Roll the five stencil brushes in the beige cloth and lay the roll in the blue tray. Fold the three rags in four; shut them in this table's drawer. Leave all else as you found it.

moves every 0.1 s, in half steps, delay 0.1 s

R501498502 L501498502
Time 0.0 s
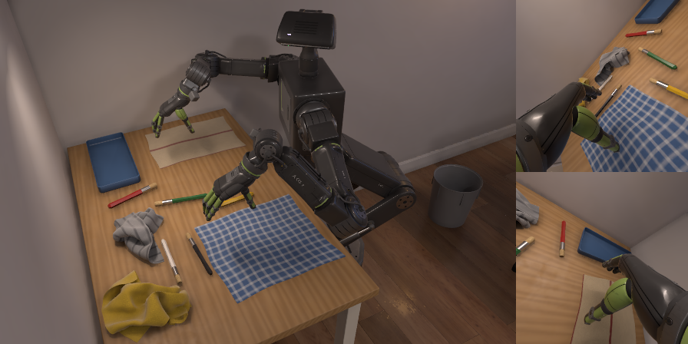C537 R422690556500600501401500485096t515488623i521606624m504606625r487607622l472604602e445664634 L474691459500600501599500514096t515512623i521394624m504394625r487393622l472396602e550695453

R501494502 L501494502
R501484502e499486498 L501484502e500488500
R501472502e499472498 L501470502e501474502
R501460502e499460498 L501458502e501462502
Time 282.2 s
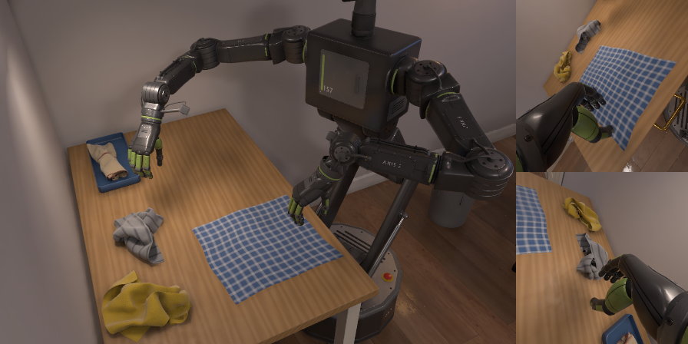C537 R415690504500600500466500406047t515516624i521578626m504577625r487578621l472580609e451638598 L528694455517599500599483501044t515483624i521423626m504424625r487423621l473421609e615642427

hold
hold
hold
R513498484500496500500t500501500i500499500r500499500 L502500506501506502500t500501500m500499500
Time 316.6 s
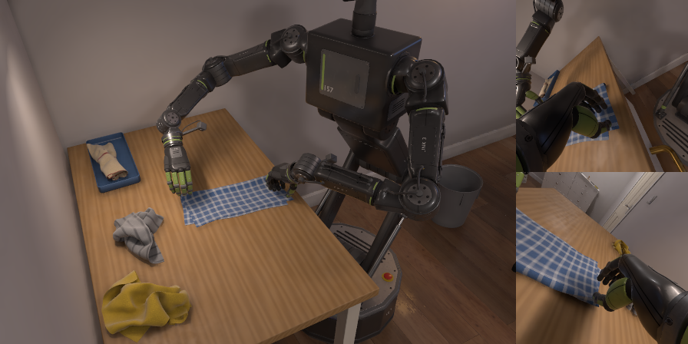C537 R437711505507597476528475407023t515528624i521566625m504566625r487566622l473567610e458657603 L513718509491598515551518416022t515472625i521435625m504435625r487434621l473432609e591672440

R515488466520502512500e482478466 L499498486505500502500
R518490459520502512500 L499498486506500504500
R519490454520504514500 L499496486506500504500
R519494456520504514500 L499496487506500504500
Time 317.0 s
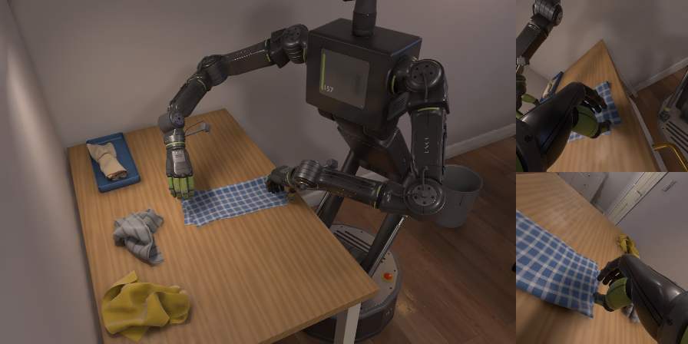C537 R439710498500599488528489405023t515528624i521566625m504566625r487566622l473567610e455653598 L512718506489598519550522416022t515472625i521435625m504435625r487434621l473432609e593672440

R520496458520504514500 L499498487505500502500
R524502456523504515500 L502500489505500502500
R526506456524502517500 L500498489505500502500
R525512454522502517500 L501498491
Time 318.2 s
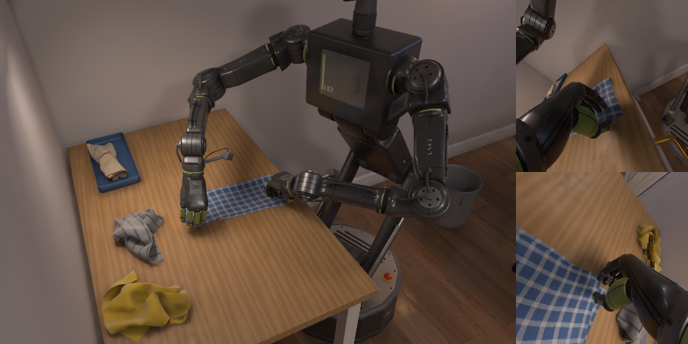C537 R447718481477595519522524405023t515528624i521566625m504566625r487566622l473567610e455654569 L511720502487596524549528417022t515472625i521435625m504435625r487434621l473432609e596673441

hold
R502500499 L501500502
R499504498 L497502503
R499506498 L495504504
R500506500 L497506503
R501506502
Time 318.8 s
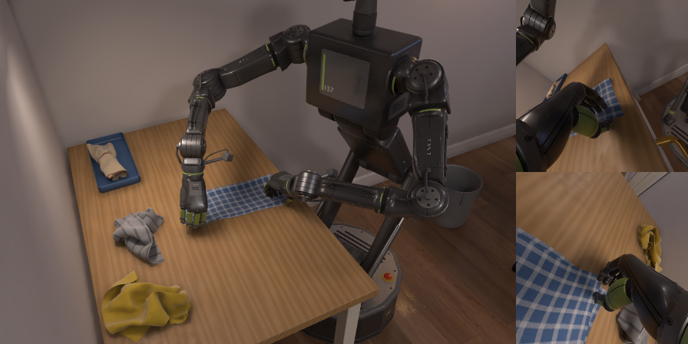C537 R447719481478596519522524405023t515528624i521566625m504566625r487566622l473567610e455654568 L510720503487596524549528417021t515471624i521435625m504435625r487434621l473432609e595673441

R499504503 L503504501
R500504504i500500501 L503502501
Lt500502500
R497502503
R495502504i501502501
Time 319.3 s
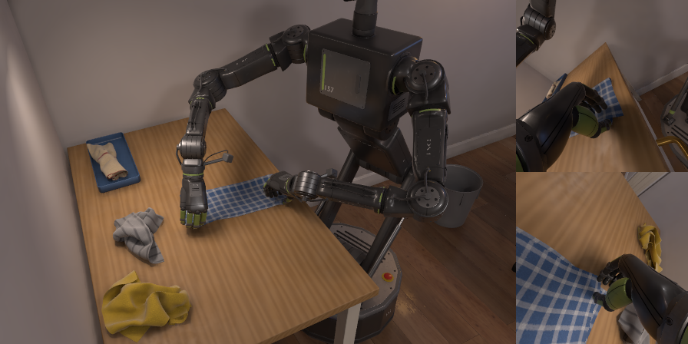C537 R447719480478596519522524405022t515528624i521564625m504566625r487566622l473567610e455655568 L510720503487596524549528417020t515470624i521435625m504435625r487434621l473432609e595673441

R493502503 Lt500503501
R490502502
R490502502i500503501 L502504499
R490502502i500504501 L502504499
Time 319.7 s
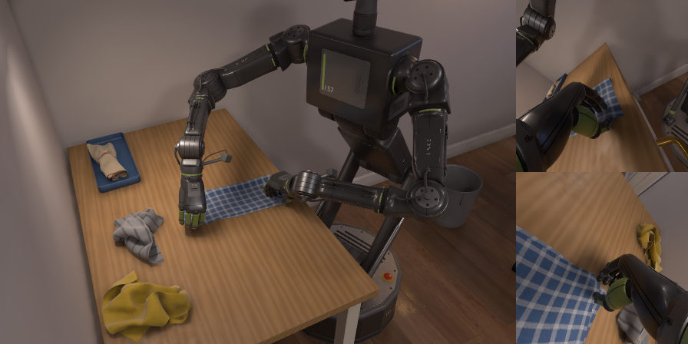C537 R445719480478596519522524405022t515528624i522563625m504566625r487566622l473567610e455654567 L510720503487596524549528417021t515471624i521435625m504435625r487434621l473432609e595673441

R492500501
R492500501 Lt500504501
R490500502i499505500 L503502501
R490500502
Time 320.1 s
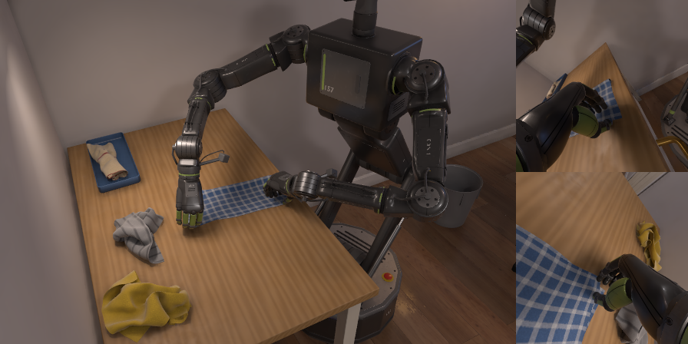C537 R444719480478596519522524405022t515528624i521564626m504566625r487566622l473567610e455654567 L510720503487596524549528417021t515471624i521435625m504435625r487434621l473432609e595673441

R492500501
R493500498i500503501
R491500499
R491500499 Lt501504500
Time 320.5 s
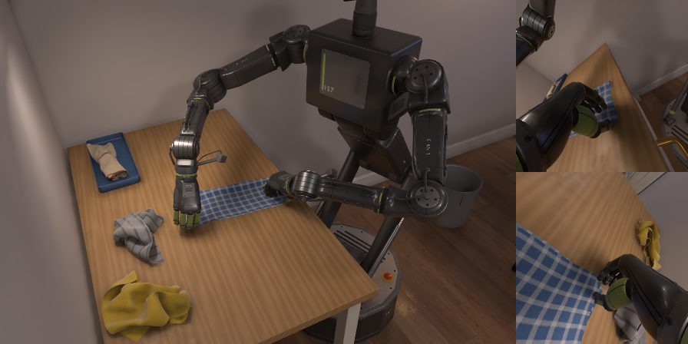C537 R442719480478596519522524405023t515528624i521566625m504566625r487566622l473567610e455654566 L510720503487596524549528417021t515471624i521435625m504435625r487434621l473432609e595673441

R492500501i500502501
R492500501
hold
R496502501 L502504499
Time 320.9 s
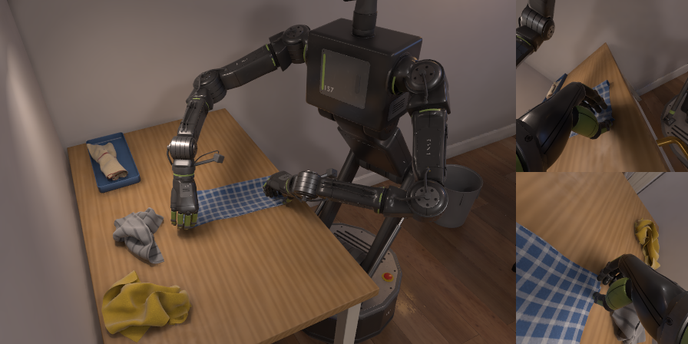C537 R440719479478596519522524405023t515528624i521566626m504566625r487566622l473567610e455654566 L510720503487596524549528417022t515472624i521435625m504435625r487434621l473432609e595673441

Ri500501500
Lt500504501
hold
R501500502
hold
R501488502t500489500i500514500m500511500r500511500l500511500 L504492499t500518501i500488500m500489500r500489500l500488500
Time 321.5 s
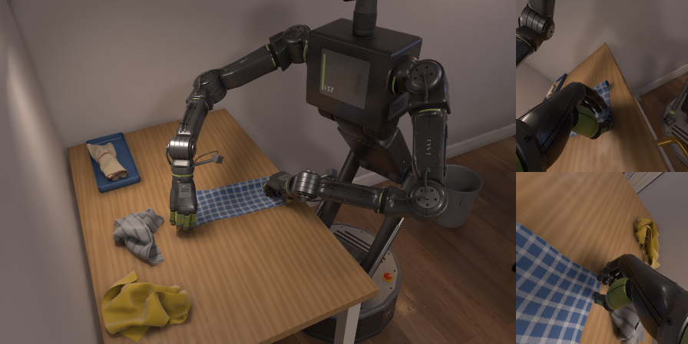C537 R440719479478596519522524405023t515528624i521566625m504566625r487566622l473567610e455654566 L510720503487596524549528417021t515471624i521435625m504435625r487434621l473432609e595673441

R501468502i500516500 L505474496t500520501
R503454503499504498500i500512500r500510500l500510499 L506460487498496501500t500519500m500490500r500490500
R510454509496510495500i500502500 L505458474493492498500t500503500
R514460514493518492500i500497500 L504462462490490495500t500495500
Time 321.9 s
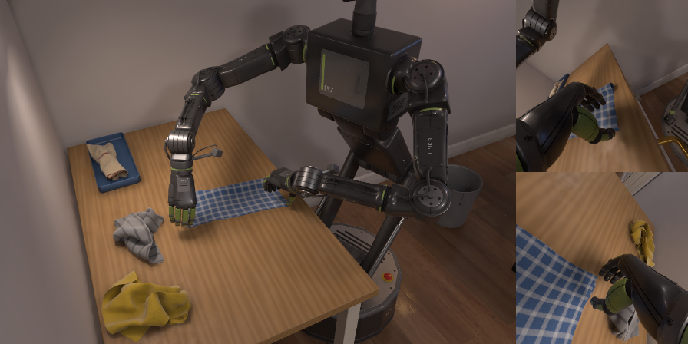C537 R440713480479596519520523405046t515517624i521580626m504576625r487577622l472578609e454652567 L511715501486596523551527418052t515491625i521423625m504424625r487423621l473421609e596671440

R518464519489524489500l500501500 L503466454488486492500t500492500
R519470521487526490500 L502468450488484492500
R521472522487528490500 L500472446489486494500
R522474524490528491500 L500476446491486493500
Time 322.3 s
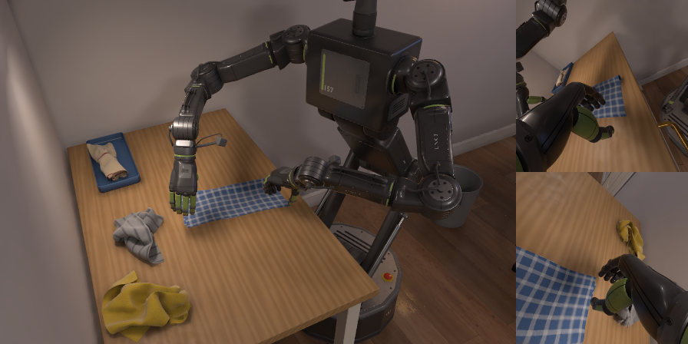C537 R445706484490599513502514401045t515517624i521577626m504577625r487577622l472580609e452651577 L511707489490599512561516422045t515484625i521423625m504423625r487423621l473420609e598663434

R521474522491526493500 L500478444493486492500
R524476523492526495500 L499478442493488494500
R525476525492528497500 L499480438493488494500
R526476528493530498500 L498480434493486494500
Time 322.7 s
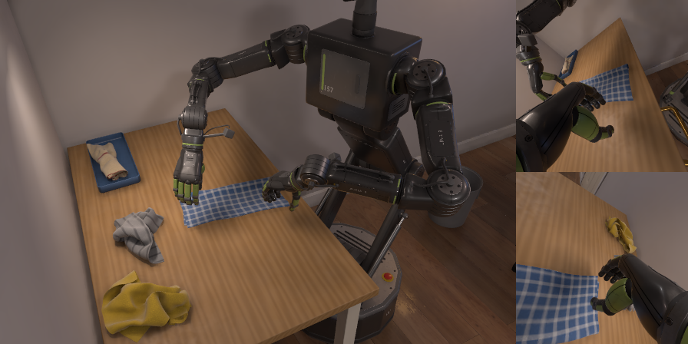C537 R449701488496600509485508401045t515517624i521577626m504577625r487577622l472580609e452650583 L511704477494600507568510427045t515484625i521423625m504423625r487423621l473420609e600659432

R527476530493530498500 L496480435494486496500
R527478530492530497500e501492530 L496482435494488496500
R524480529495528498500 L496484439496488495500
R524482527496526500500 L495484444496488495500
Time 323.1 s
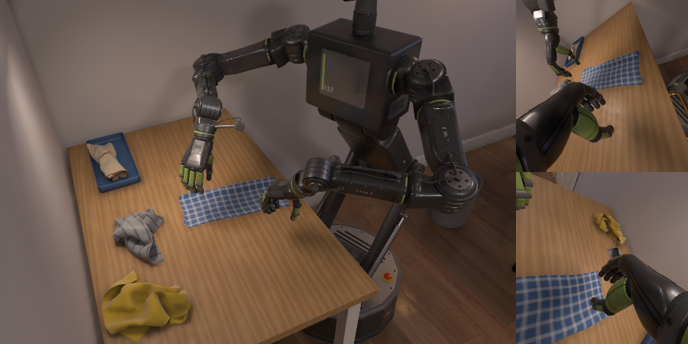C537 R454697494499600504463503407045t515517624i521577626m504577625r487577622l472580609e452649591 L510700463497600503575504434045t515484625i521423625m504423625r487423621l473420609e601655430

R523486525496524500500 L497488449497490497500
R519488521496520500500 L497490458497492497500
R515490516497516499500 L499492470
R509492512500510500500 L499494481497496499500
